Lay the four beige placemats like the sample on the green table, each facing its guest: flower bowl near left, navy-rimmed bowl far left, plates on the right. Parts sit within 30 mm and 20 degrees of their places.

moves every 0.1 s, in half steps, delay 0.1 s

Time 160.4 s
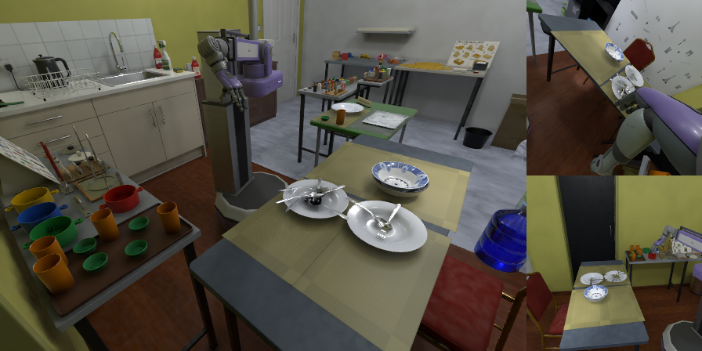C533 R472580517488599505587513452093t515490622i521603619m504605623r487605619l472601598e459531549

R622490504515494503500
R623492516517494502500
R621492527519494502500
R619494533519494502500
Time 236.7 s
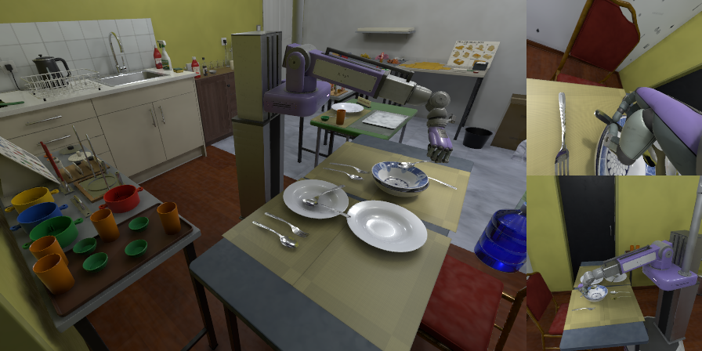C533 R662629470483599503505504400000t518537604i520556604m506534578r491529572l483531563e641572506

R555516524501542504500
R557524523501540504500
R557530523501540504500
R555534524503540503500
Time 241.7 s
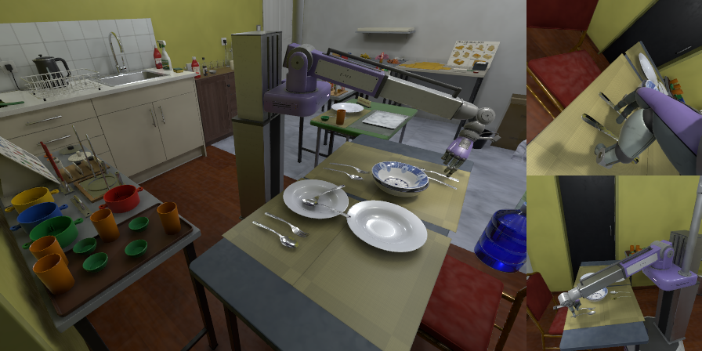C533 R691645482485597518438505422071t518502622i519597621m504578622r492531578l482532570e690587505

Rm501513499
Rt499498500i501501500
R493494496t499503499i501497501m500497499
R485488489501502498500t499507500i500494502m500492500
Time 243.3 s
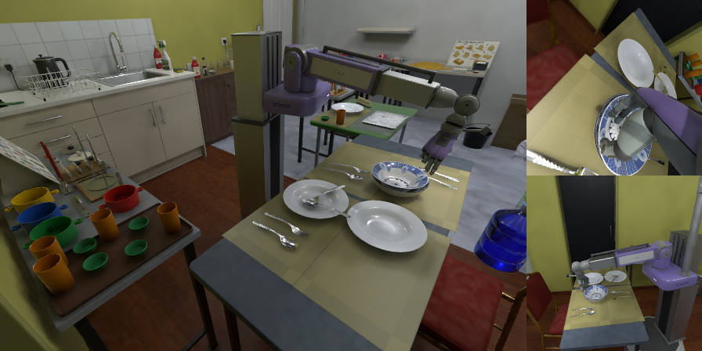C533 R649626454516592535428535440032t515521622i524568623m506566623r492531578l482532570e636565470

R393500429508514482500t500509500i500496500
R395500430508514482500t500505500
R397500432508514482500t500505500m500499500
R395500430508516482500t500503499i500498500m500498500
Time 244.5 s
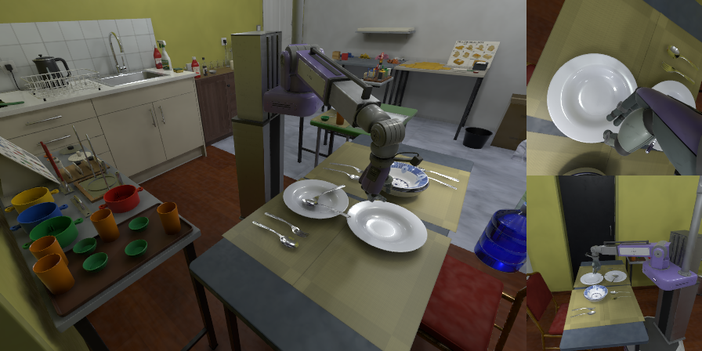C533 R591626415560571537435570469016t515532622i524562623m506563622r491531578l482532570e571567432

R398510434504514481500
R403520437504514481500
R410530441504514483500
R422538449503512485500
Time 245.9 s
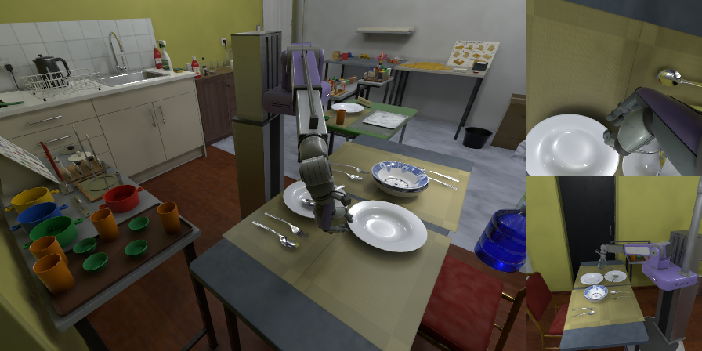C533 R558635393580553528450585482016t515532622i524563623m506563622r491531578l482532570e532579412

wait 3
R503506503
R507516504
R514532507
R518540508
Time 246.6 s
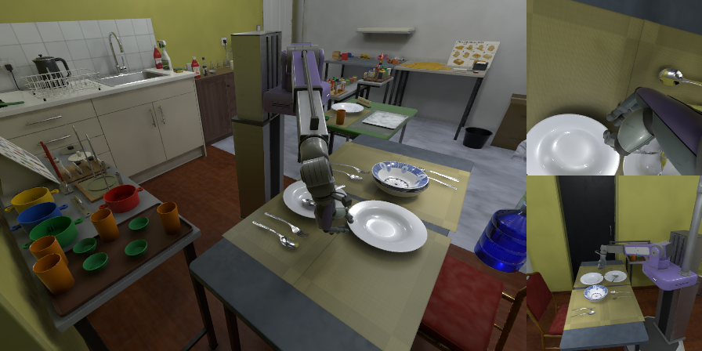C533 R559638393580553528450585482016t515532622i524563623m506563622r491531578l482532570e533582412

R523542511
R529534511
R534522512
R536514514500502500500
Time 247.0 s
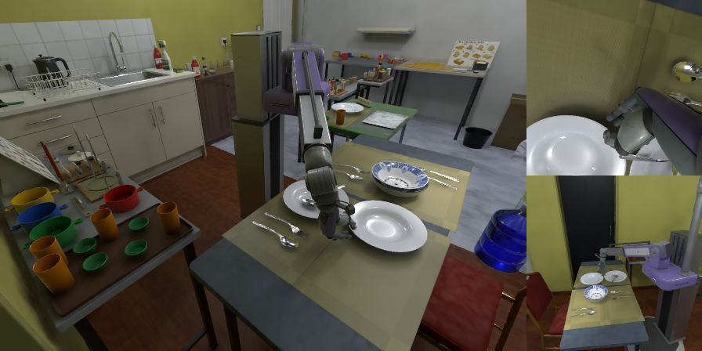C533 R563645395580553528450585482016t515532622i524563623m506563622r491531578l482532570e538588414

R537508516
R534506514
R525504510
R516502506
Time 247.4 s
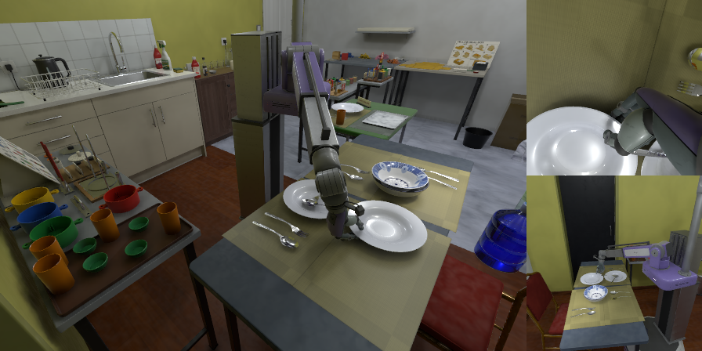C533 R570647398580553528450585483016t515532622i524563623m506563622r491531578l482532570e543590416

hold
hold
hold
Rt500503500i500495499m500497500
Rt500504501i500494499m500496501
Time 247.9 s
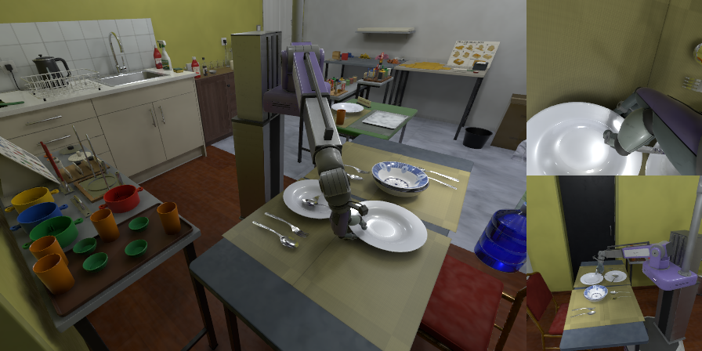C533 R572648398580553528450585483016t515532622i524563623m506563622r491531578l482532570e544590417

Rt500504500i500499500m500496500
Rt500504500m500495500
Rt500505500m500495500
R502498501m500495500
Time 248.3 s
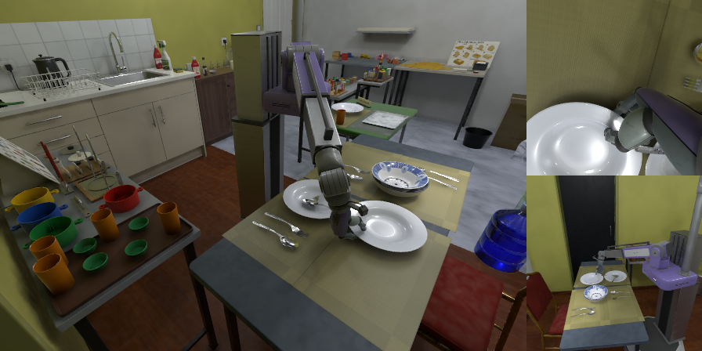C533 R572648398580553528450585483007t516537622i524562623m506557623r491531578l482532570e544590417

Rt499504500m500500499
Rt500507497i499495499m500495498r500500499
Rt503520490i498487497m499488494r500499496l501500498
Rt505532480i497480493m498481489l501499496
R500498502501500498500t506535477i497481493m498480488r500499496l502499496
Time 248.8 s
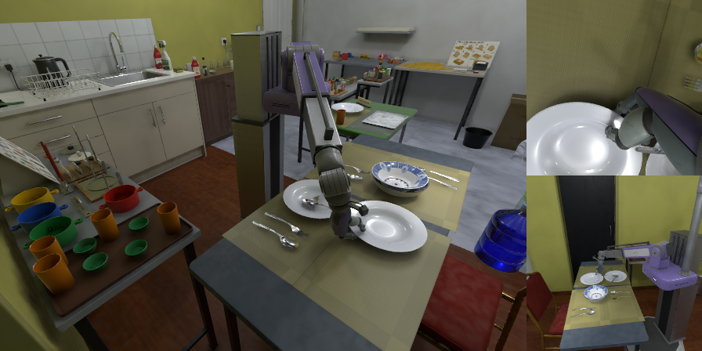C533 R572648398580553528450585483002t515540622i523560622m506555623r491531578l482532570e544590417

R498496500502500493500t506536477r500499496l502499496
R498496500505500485500m498480489r500499496l501500496
R500492500509500475500i497486495r500499496l501499496
R500490502512500466500m498480488r500499496l501499496
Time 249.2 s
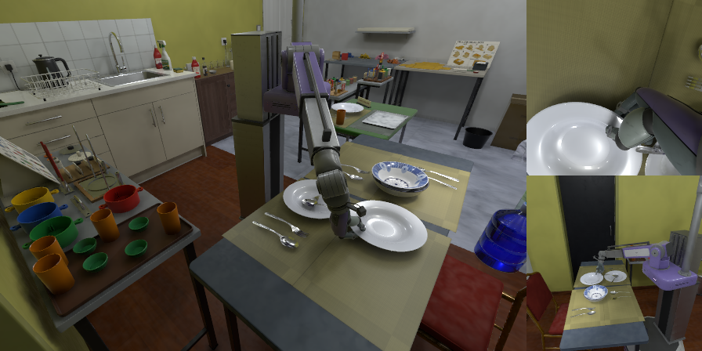C533 R572647398584546529457589485000t515542621i523555621m506554623r492530572l483531563e540592415

R500486502514500462500r500499496l501500496
R500486502513500460500
R502486501513500460500i498488495r500499496
R502484501514500462500r500500496l500500498
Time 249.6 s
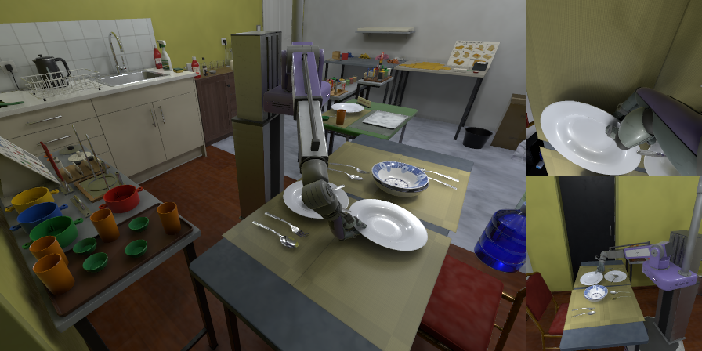C533 R573644398592524532478597492000t515541621i522554621m506553622r492528569l484530559e533597412

R500476502514500464500
R500462502511500471500
R500448502507500478500i499489496r500500497
R500446502505500486500t504537475m498482489
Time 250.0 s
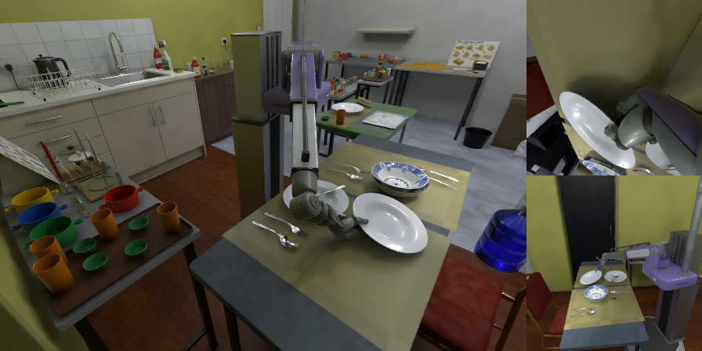C533 R573638398595497532502600501000t517540622i522554621m506553622r492528566l484530557e526602409

R500454502504500491500
R500472502
hold
hold
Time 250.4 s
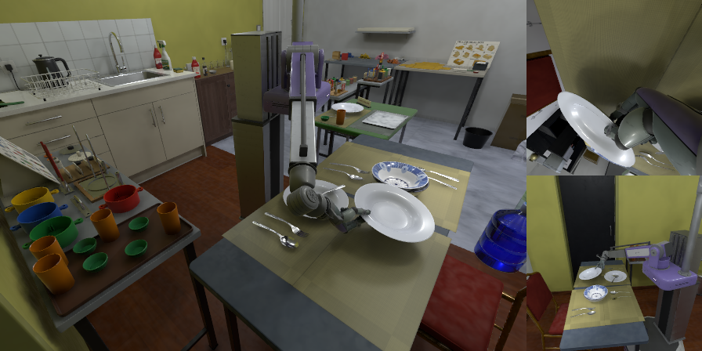C533 R573631399594493532506600503000t517540622i524554621m506552621r492528565l484530556e525598409

R502496501t503537476i497489496m498483491r500501498
R502496501501500496500
hold
hold
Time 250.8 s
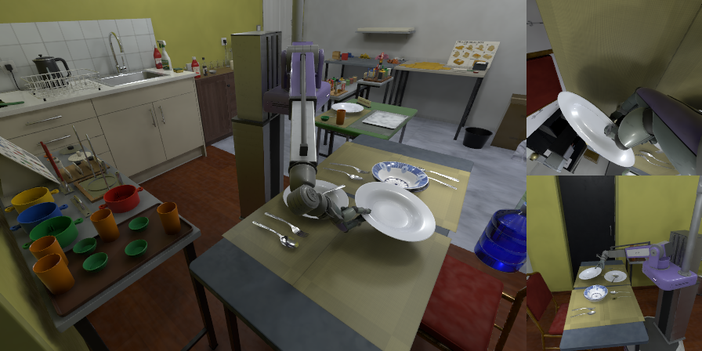C533 R573630399594493532507600503000t517540622i523554621m506552622r492529564l483530556e525598409

R493496496501504496500
R487496489501510496500
R474498477499520496500
R465498467500528498500
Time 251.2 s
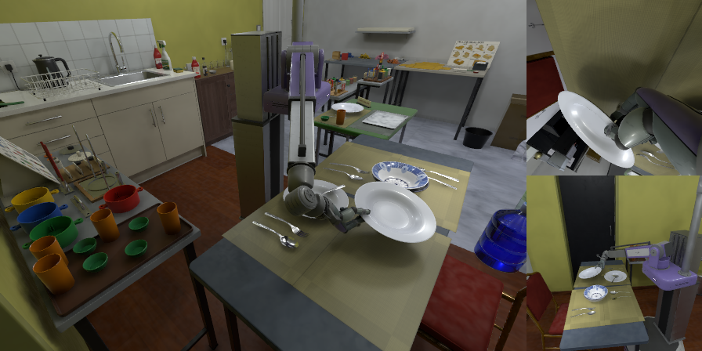C533 R571630397596491528508600503000t517540622i523554621m506552622r492529564l483530556e522598409

R455496457500536498500
R452496452501540498500
R449496450501542498500
R449498450501544498500
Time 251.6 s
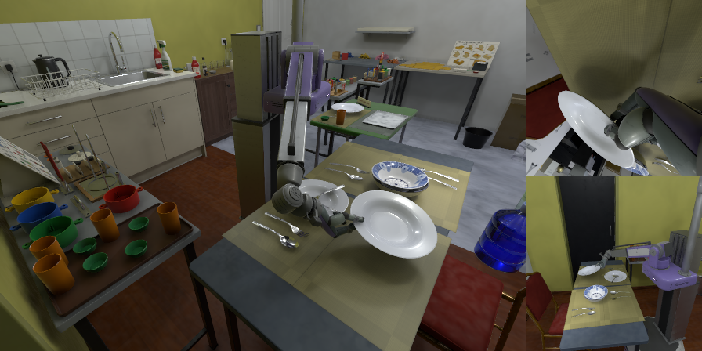C533 R563630387600491505509600501000t517540622i523554621m506552622r492529564l483530556e514598412

R449498450500544498500
R451498450500544498500t502537475i498490496m498484491
R453500451500542498500
R457504457500538498500
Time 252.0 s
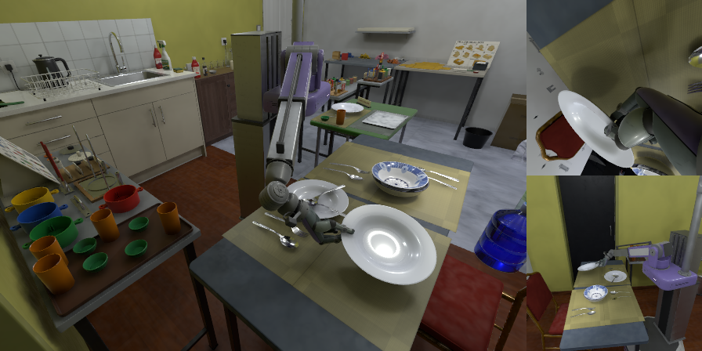C533 R554631377597492479508600499000t517540622i523554621m506552622r492529564l483530556e509598415

R467516465500532500500
R477528475500522502500t502538474
R489538486504514507500
R495542495505506513500
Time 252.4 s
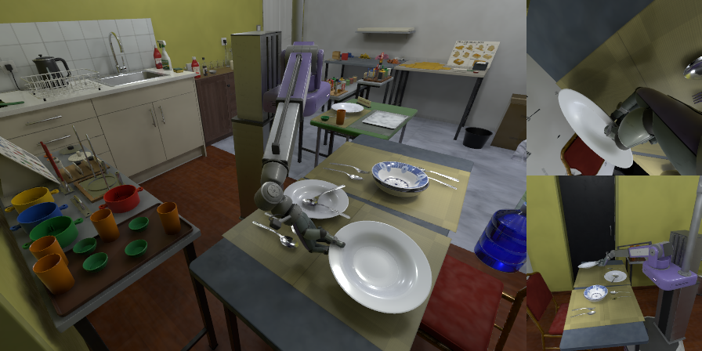C533 R546635368590494458506600498000t517540622i523555621m506552622r492529564l483530556e506602416

R499536502509502520500
R499526504512500526500
R499516504516500531500
R499510502517500535500
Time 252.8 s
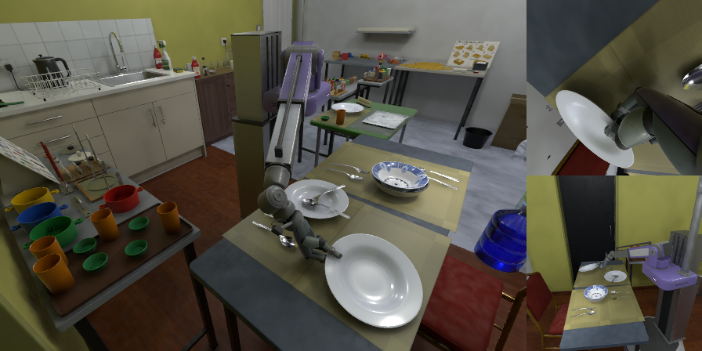C533 R545643368589511457491599505000t516541622i523555621m506552622r492529564l483530556e510600415

R500508502518500539500
R500508502518500539500
R500508502517500535500i499490497m498482489
R502508501516500531500t503535476m498481488
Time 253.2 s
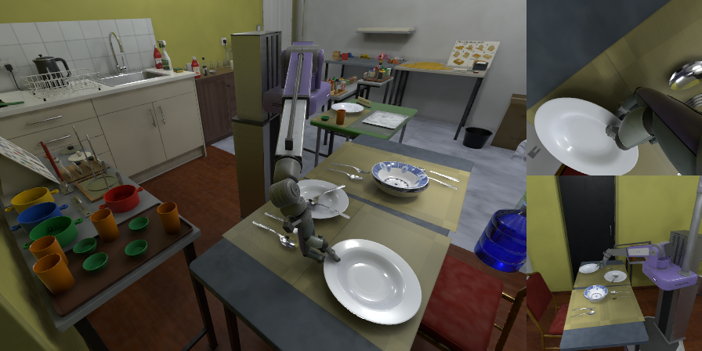C533 R544645369584535459469594515000t515542621i523555621m507554623r492529564l483530556e516594412

R502506500512500524500
R502504500507500519500t502527484i498491497m499484491
Rt501511496i499497499m500495498r500500499
Rt501501500i499500500m501501501r499500500l499500500
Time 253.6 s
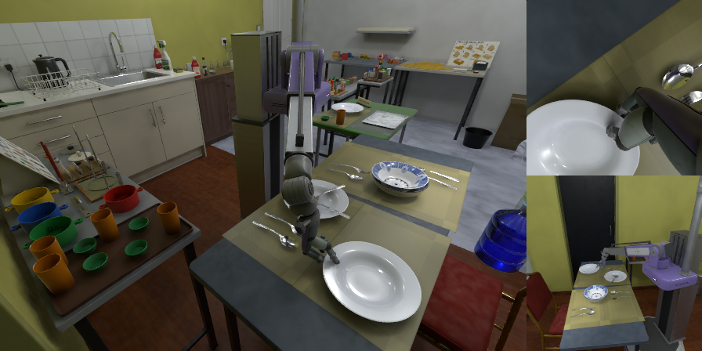C533 R544648369577552462454586523000t514541621i525557622m506554623r492529564l483530556e523591409

Rt500501500m500502501r499500500l499500500
Rt500501499i499499500m500502500r500500499l501500500
Rt500501499i500499500r501500500l501500500
Rt500499499i500501500m500503499
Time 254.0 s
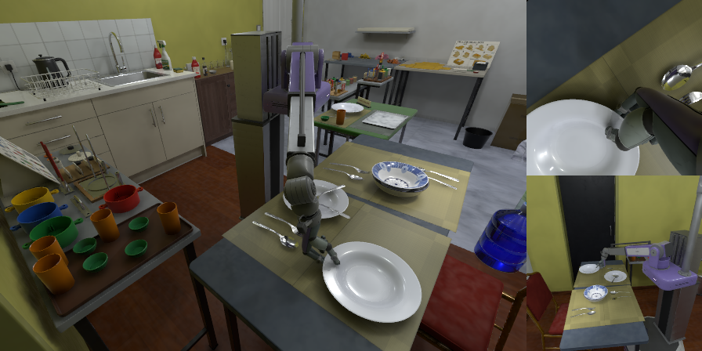C533 R544648369576553463453585523004t515539621i524560622m506556624r492529564l483530556e524591408

Rt500494500i500504501m500506500r500500503l500500502
Rt500491500i499505500r499500503l500500508
Rt500493501i499504500m500504500r499501509l500500507
Rt500497501i500501500l499501510
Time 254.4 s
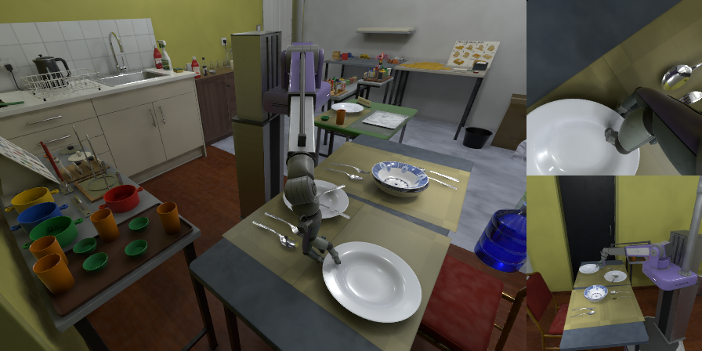C533 R544648369576553463452585523016t515533621i524565623m506562623r492529568l483530560e524590408

Rt500500501i500499500
Ri500498500r500501503
Ri500498500r500501503l500502504
Rl501501502
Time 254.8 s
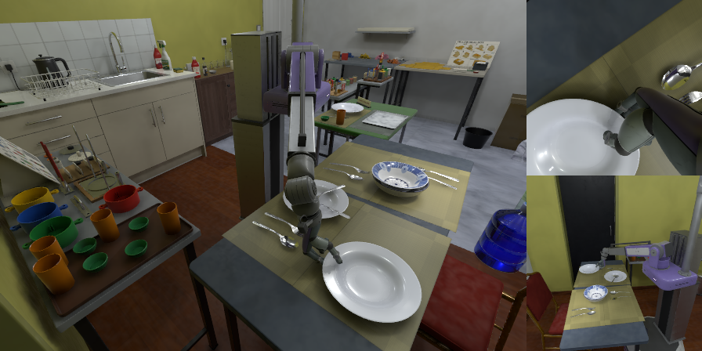C533 R544648369576553463452585523017t515532622i524564623m506563623r492531577l482532569e524590408

Rr499501502l500501502
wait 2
R495496505
R489494507l501500501
R478490511
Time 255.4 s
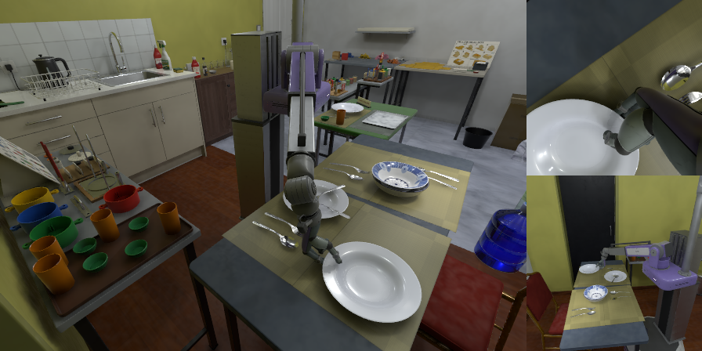C533 R543648369576553463452585523017t515532622i524563623m506563623r491531578l481532570e523590409

R469486516
R460478522
R456470523
R460462520
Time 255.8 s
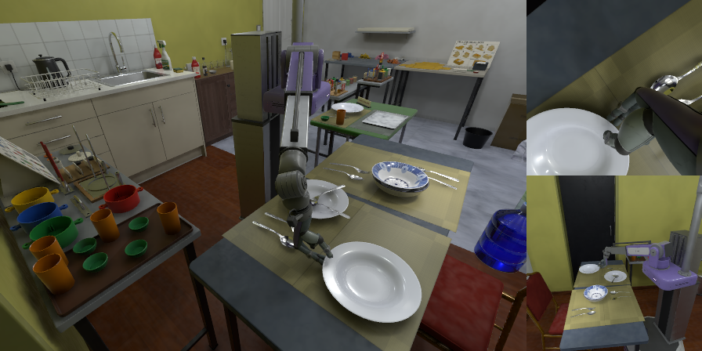C533 R537645372576553463452585523017t515532622i524563623m506563623r491531578l482532571e519588411

R467458516
R478462511
R487470507
R495484503
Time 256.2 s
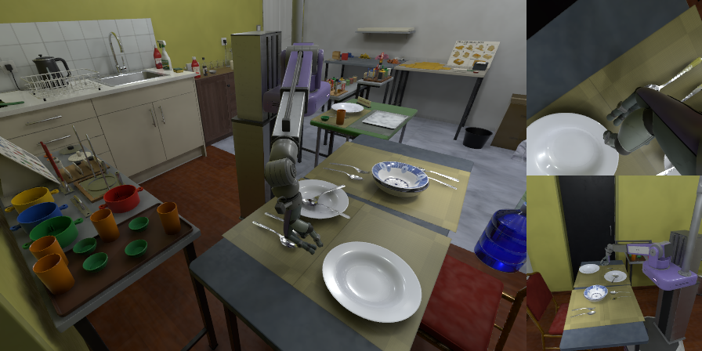C533 R531637375576553463452585523017t515532622i524563623m506563623r491531578l482532571e513581415

R499492502
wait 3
Rt500499500i500502500
Rt500491502i499512501m500493496
Rt500476503i497526500m499483486
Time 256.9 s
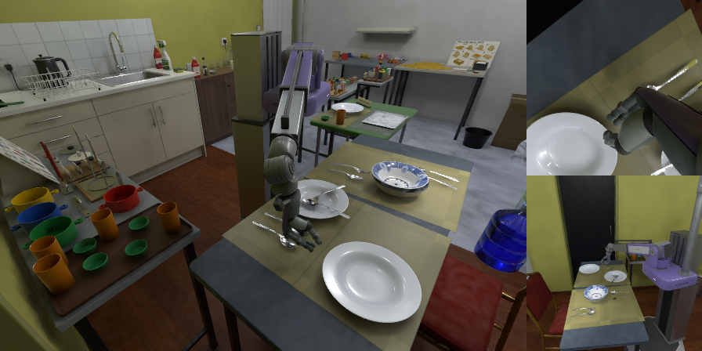C533 R531636375576553463452585523018t515531622i524564623m506563623r491531578l482532571e512580415

Rt501467501i494534497m499478476
Rt500468498i494528495m500483471
Ri495516496m501490478
hold
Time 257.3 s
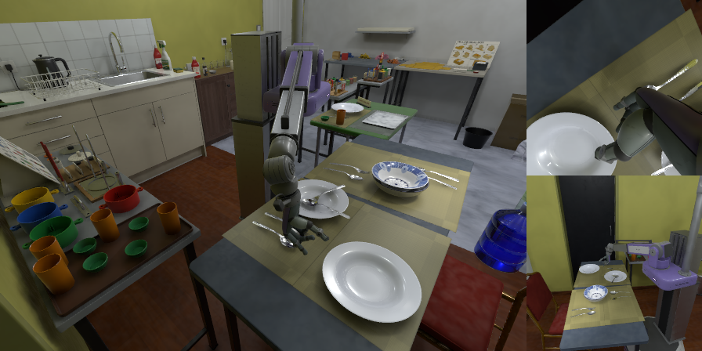C533 R531636375576553463452585523059t515496624i518600620m505539595r491531578l482532571e512580415

Rm501498495
hold
R503498503500498502500t500503500i499497501
R506498507503494503500t500507500i499494502
